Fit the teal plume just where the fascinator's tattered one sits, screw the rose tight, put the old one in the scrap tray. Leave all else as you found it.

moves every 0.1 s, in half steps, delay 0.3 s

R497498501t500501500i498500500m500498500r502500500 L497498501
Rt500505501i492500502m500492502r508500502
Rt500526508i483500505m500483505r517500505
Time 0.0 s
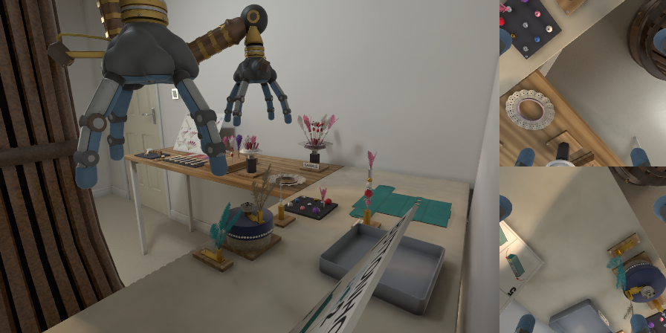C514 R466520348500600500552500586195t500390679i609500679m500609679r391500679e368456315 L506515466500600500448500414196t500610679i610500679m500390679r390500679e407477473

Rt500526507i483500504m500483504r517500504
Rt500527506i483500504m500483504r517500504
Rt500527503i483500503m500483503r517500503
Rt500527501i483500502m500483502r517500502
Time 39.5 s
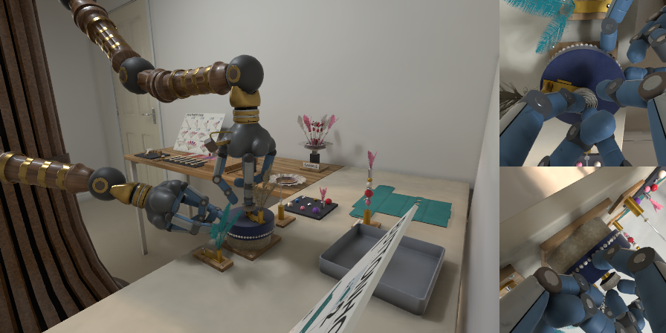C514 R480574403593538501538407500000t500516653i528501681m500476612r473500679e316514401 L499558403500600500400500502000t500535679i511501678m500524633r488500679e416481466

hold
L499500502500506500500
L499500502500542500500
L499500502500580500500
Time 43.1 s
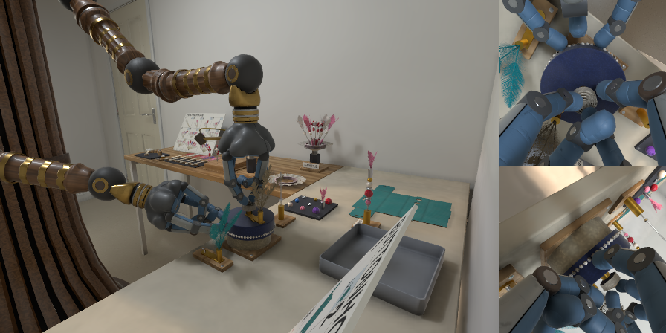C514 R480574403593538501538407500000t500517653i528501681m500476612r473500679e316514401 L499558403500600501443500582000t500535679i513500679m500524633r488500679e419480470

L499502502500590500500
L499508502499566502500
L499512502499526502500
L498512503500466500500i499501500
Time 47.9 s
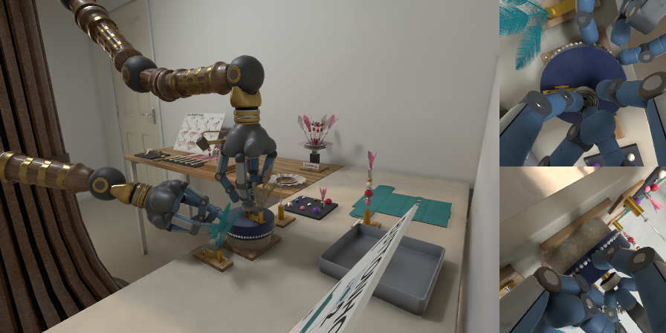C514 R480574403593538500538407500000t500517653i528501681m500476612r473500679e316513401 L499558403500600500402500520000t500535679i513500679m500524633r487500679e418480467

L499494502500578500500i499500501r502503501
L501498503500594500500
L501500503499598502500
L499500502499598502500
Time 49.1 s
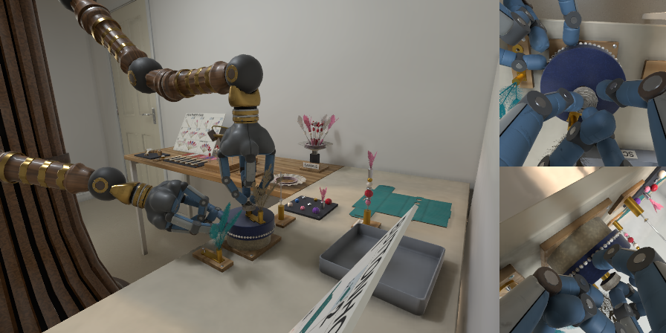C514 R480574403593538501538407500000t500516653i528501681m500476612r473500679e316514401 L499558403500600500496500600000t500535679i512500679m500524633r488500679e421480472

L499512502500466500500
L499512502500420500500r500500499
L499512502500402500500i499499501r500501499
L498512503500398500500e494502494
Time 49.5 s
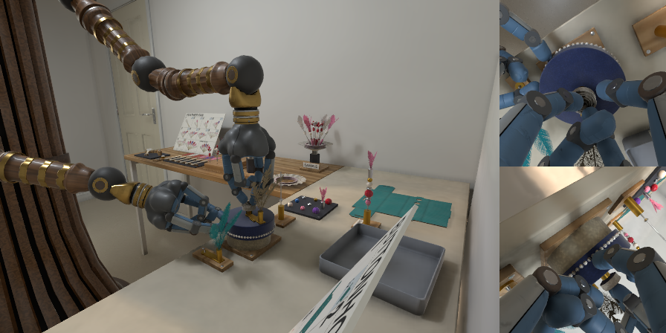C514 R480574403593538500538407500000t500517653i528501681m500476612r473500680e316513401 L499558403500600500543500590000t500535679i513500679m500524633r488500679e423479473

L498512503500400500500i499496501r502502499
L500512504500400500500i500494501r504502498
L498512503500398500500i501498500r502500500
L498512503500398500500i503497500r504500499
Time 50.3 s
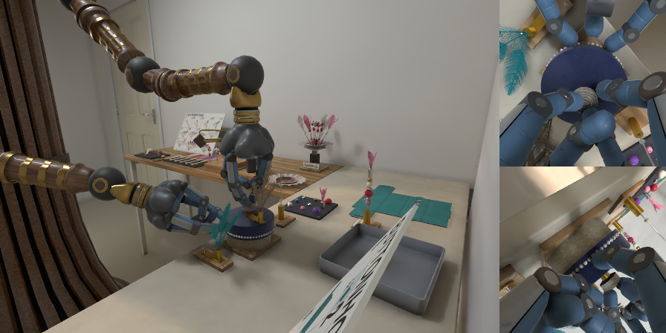C514 R480574403593538501538407500000t500516653i528501681m500476612r473500679e316514400 L499558403500600500416500555000t500535679i513500679m500524633r487500679e419480469

L497496498i493500499r506505496
L498496499500526500500i497502500r499503499
L497498501500560500500i499503500r495503500
L499500502499542502500i502503501r494501501
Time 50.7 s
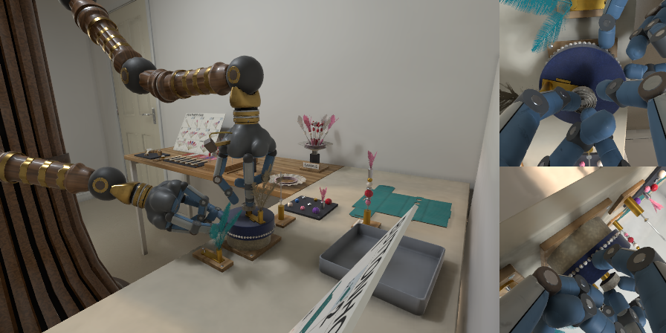C514 R480574403593538500538407500000t500517653i528501681m500476612r473500679e316514401 L499558403500600500400500493000t500535679i514498679m500524633r488498680e417481467

L499498502499514502500i502500500r498499500
Li501499500r502498500
hold
L499500502500510500500
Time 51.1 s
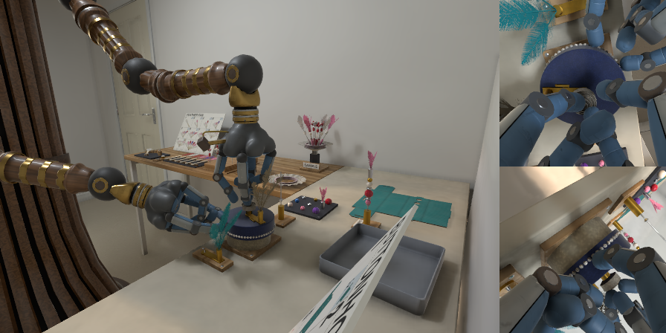C514 R480574403593538501538407500000t500516653i528501681m500476612r473500679e316514401 L499558403500600500402500519000t500535679i511501679m500524633r486502679e418481468

L499500502500548500500
L501500503500580500500
L501500503500590500500
L499500502500592500500
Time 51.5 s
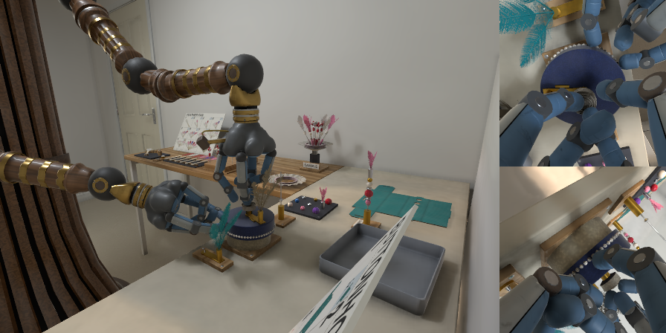C514 R480574403593538501538407500000t500516653i528501681m500476612r473500679e316514401 L499558403500600500403500524000t500535679i512500679m500524633r487500679e418481468

L499498502500594500500
L501498503499594502500
L499500502499594502500
L501500503500580500500
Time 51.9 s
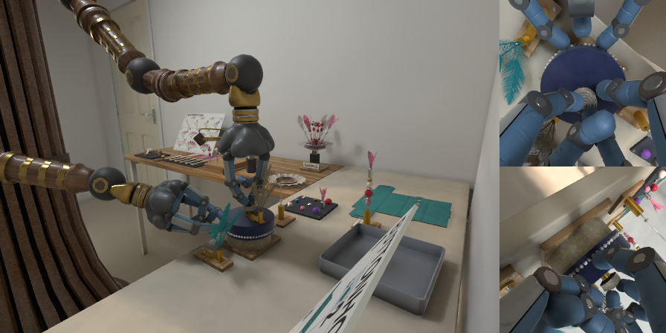C514 R480574403593538500538407500000t500517653i528501681m500476612r473500679e316514401 L499558403500600501438500579000t500535679i512500679m500524633r487500679e420480470

L499500502500544500500
hold
hold
Li506500501r494500501
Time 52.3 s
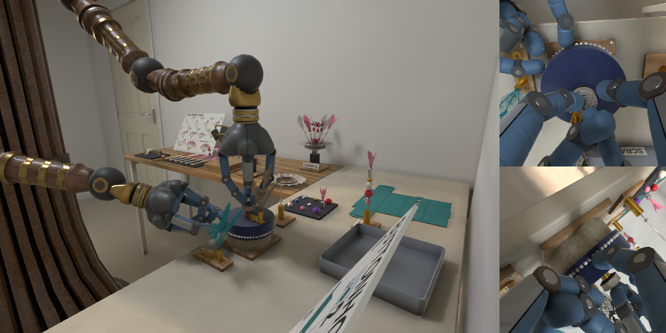C514 R480574403593538500538407500000t500516653i528501681m500476612r473500679e316514401 L499558403500600500503500600000t500535679i512500679m500524633r487500679e422480473

Li507500501r493500501
Li507500501r493500501
Li507500500r493500500
Li507500500r493500500
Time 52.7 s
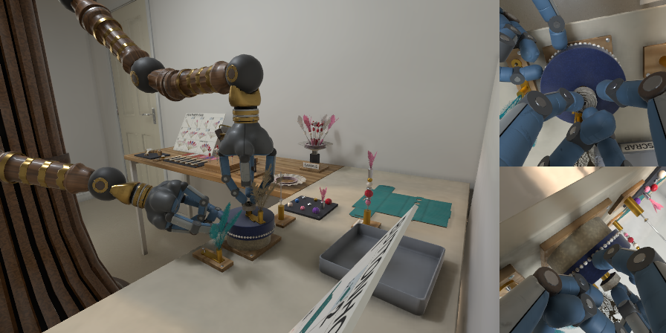C514 R480574403593538500538407500000t500516653i528501681m500476612r473500679e316514401 L499558403500600500508500600000t500535679i513500679m500524633r486500679e422480473

Li507500500r493500500
Li507500500r493500500
Li507500500r493500500
Li506500499r494500499
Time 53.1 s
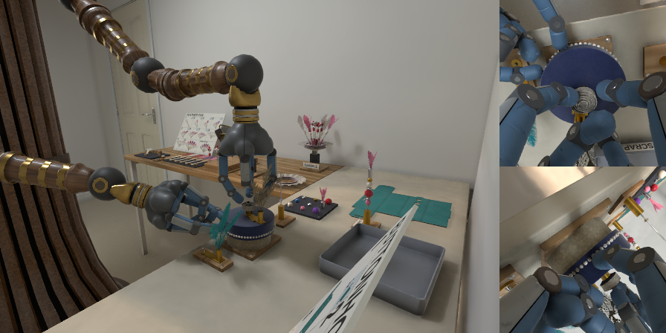C514 R480574403593538500538407500000t500517653i528501681m500476612r473500679e316514401 L499558403500600500508500600000t500535679i522500679m500524633r478500679e422480473

Li504500500
Lr498500500
hold
L499500502500504500500
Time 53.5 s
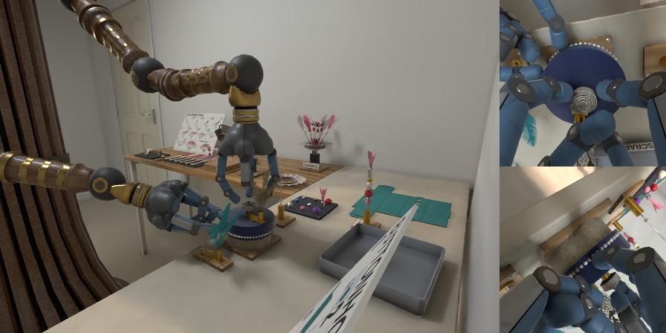C514 R480574403593538500538407500000t500517653i528501681m500476611r473500679e316514401 L499558403500600500508500600000t500535679i530500679m500524633r470500679e422480473

L501508503500512500500
L501518503500520500500
L499522502500520500500
L499520502498512499500
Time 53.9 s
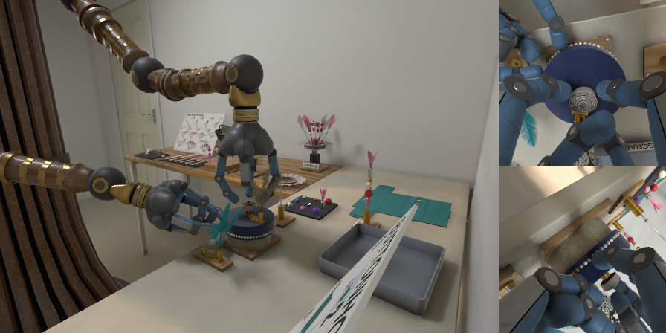C514 R480574403593538500538407500000t500516653i528501681m500476612r473500679e316514401 L499558403500600500509500600000t500535679i532500679m500524633r468500679e422480473

L500512500498506499500
hold
hold
hold
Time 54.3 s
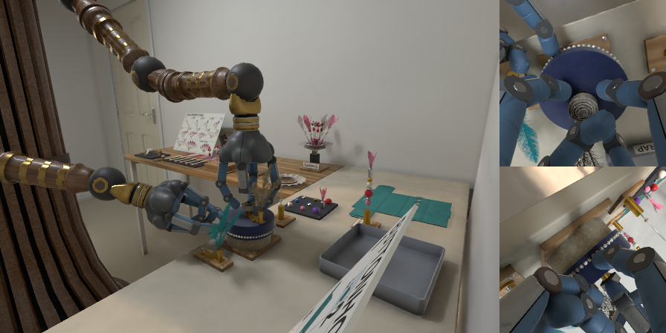C514 R480574403593538501538407500000t500516653i528501681m500476612r473500679e316514401 L499562403500600500522500598000t500535679i532500679m500524633r468500679e422479473

Li493500500r507500500
hold
Li493500500r507500500
Li493500500r507500500
Li492499499r508500499
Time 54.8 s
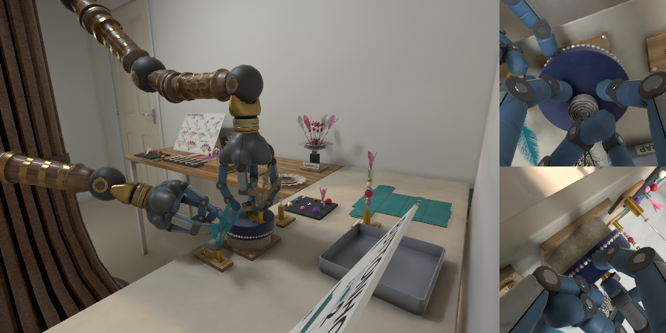C514 R480574403593538500538407500000t500517653i528501681m500476611r473500679e316514401 L499563403500600500523500597000t500535679i529500679m500524633r471500679e422479473

Li492499499r507500500
Li491499498r508500499
Li489499496r511500497
Li485498493r515500493
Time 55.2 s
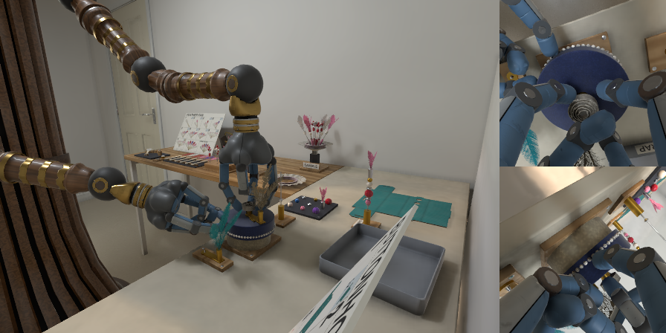C514 R480574403593538500538407500000t500516653i528501681m500476612r473500679e316514401 L499563403500600500523500597000t500535679i524500681m500524633r475500681e422479473

hold
hold
L501502503500458500500
L500502504500414500500
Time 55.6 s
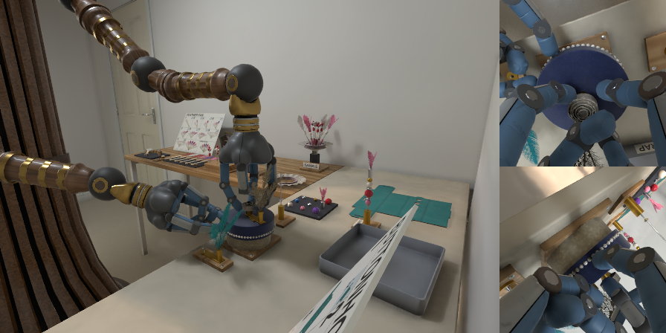C514 R480574403593538500538407500000t500516653i528501681m500476612r473500679e316514401 L499563403500600500523500597000t500535679i524499682m500524633r476500682e422479473

L498504503500402500500
L499504502500402500500
L499502502500400500500
L498502503500400500500
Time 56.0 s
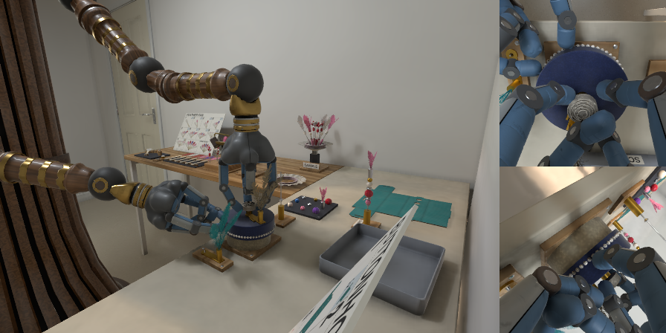C514 R480574403593538500538407500000t500517653i528501681m500476611r473500679e316514401 L499563403500600500481500598000t500535679i524499682m500524633r476500682e421480472

L498504503500402500500
L499502502500402500500
L497502501500414500500
L499500502500452500500
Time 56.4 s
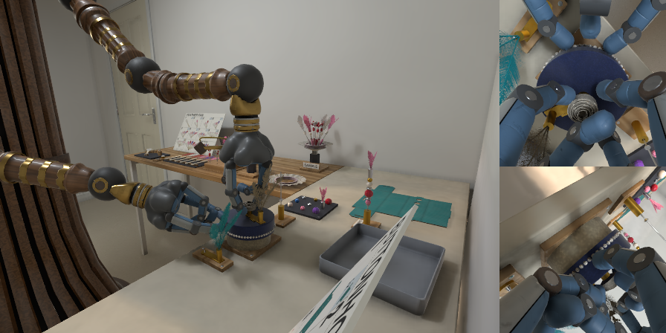C514 R480574403593538501538407500000t500516653i528501681m500476612r473500679e316514401 L499563403500600500419500558000t500535679i524499681m500524633r476500682e419480469

L499498502500486500500
L499494502
L499488502
L499482502
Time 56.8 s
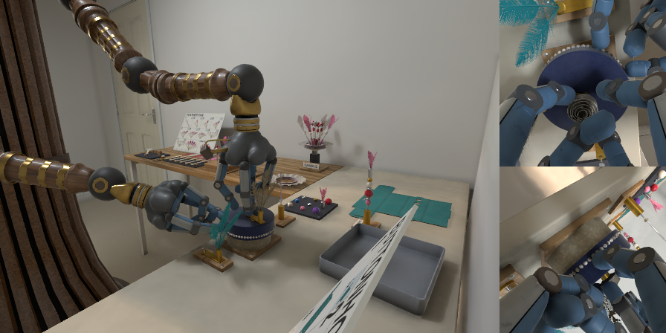C514 R480574403593538501538407500000t500516653i528501681m500476612r473500679e316514401 L499562403500600500401500512000t500535679i524498681m500524633r476500682e418480467

L499478502
L499478502
L501478503
L501484503
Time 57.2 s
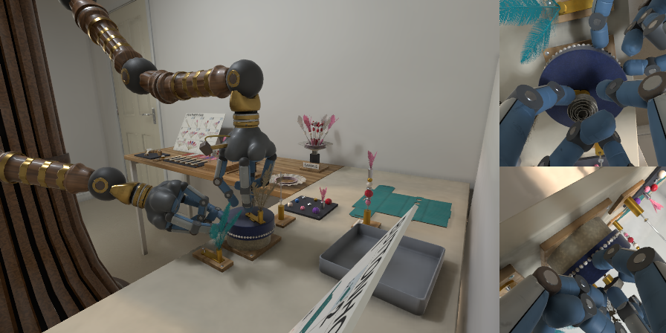C514 R480574403593538501538407500000t500517653i528501681m500476612r473500679e316514401 L499560403500600500401500512000t500535679i524498681m500524633r476500682e417481468

L499488502
hold
hold
R496496495 L520472517
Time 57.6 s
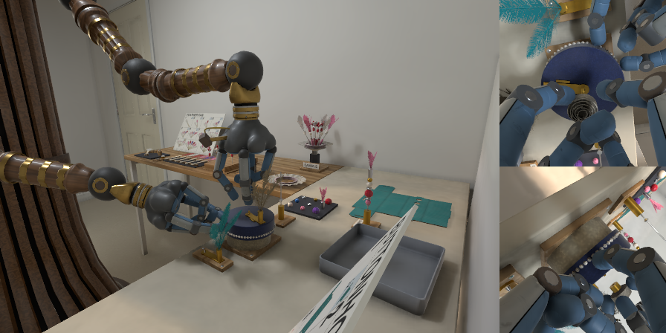C514 R480574403593538501538407500000t500516653i528501681m500476612r473500679e316514401 L499556403500600500401500512000t500535679i524498681m500524633r476500682e417481468

R482490498500502500500 L540446535
R481484507501510503500t500503497i502498499r499498499e480506520 L546444543
R483478513502516504500i503497499e486506529 L544454547
R486470510502520504500i502498498e494502527 L546458546500502500500
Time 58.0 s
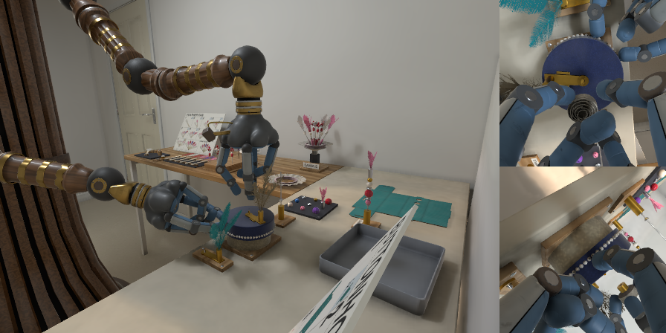C514 R479573402593538500538407500000t500516653i526502681m500476612r474503680e315514400 L502551405500600500401500512000t500535679i524498681m500524633r476500682e418481468

R494468510503526507500i500500499e508500521 L555460552
R504466509505532508500t500502499 L562468556
R512466508505536508500 L565482558
R520466506504536509500t500502499 L562494556
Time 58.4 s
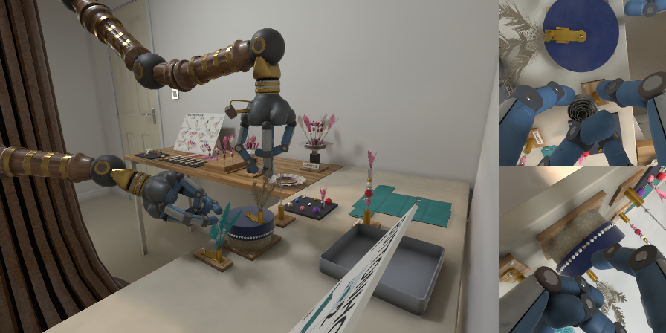C514 R476569405591541489541409493000t500517652i528500679m500476612r473500679e311515406 L514541415500600499401500513000t500535679i524498681m500524633r476500682e424477472

R524468503504536509500t500502499 L551504547501502498500
R527470503504536509500 L535508534
R531472500505536510500t500504495 L514504519
R532474499505536510500 L500498504
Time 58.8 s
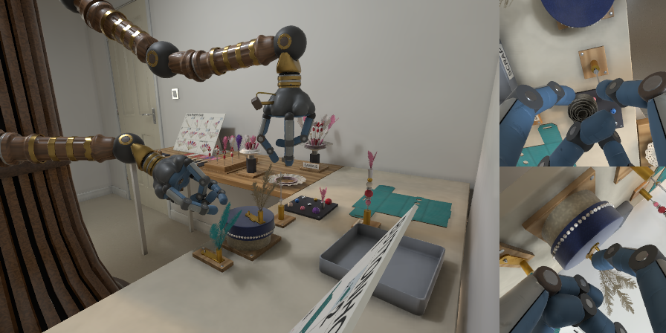C514 R479562405582548468543412479000t500516654i527500679m500476612r473500679e318514408 L528539428499600500401499513000t500535679i524498681m500524633r476500682e434468476

R537478498505536510500t500504495
R542482494505534510500
R547484490505532510500 L496498500500500500500
R547488490506530509500
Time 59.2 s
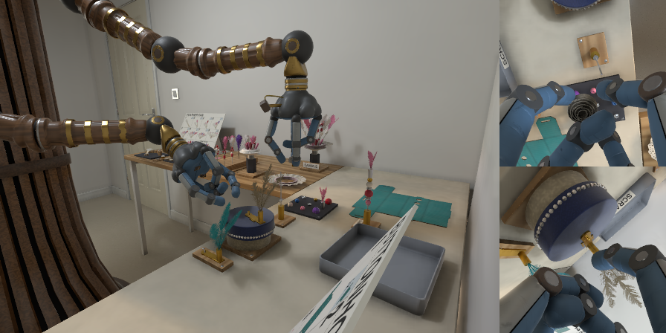C514 R486557405567554449541416464000t500517652i527500679m500476612r473500679e337507409 L532540431500600500401500514000t500535679i524498681m500524633r476500682e437464477

R540490492505526508500
R530492493503518507500t500502498
R514492497503508502500t500502499
hold
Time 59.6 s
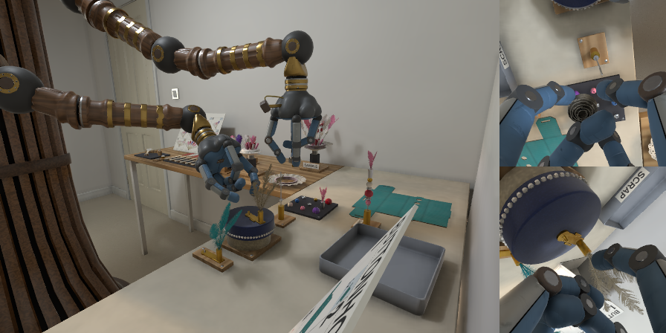C514 R497555402549560437536420452000t500517652i527500679m500476611r473500679e361491416 L532541431500600500401500514000t500535679i524498681m500524633r476500682e437464477

R492498497502500501500t500502499
Rt500502500
Rt500502500
Rt500503498
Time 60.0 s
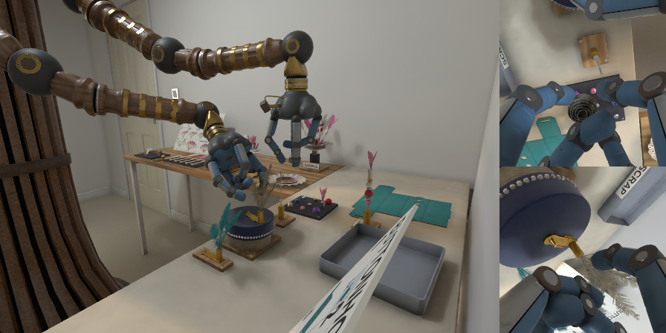C514 R500554402544561434534421449000t500517653i527500679m500476611r473500679e371481421 L532541431500600500401500514000t500535679i524498681m500524633r476500682e437465477

Rt500504495
R496496500 L494494498
Rt500504495
Rt500503496
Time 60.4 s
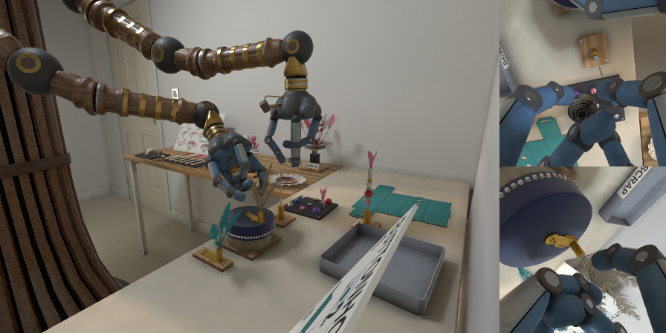C514 R500554401544562435534421449000t500515656i527500679m500476612r473500679e372481421 L532541431500600500401500514000t500535679i524498681m500524633r476500682e437464477

R496496500
R496496500
hold
R501508491t500502498
R510524478t500502499
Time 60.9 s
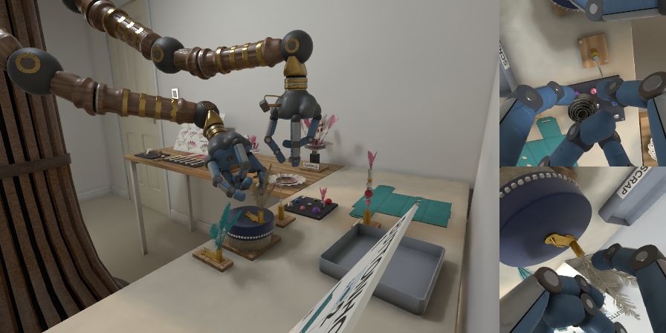C514 R500554402544562435534421449000t500517652i527500679m500476611r473500679e372481421 L532540431500600500401500514000t500535679i524498681m500524633r476500682e437464477

R510526473
R507518478t500502499
R501512487t500502499
R495502492t500502500
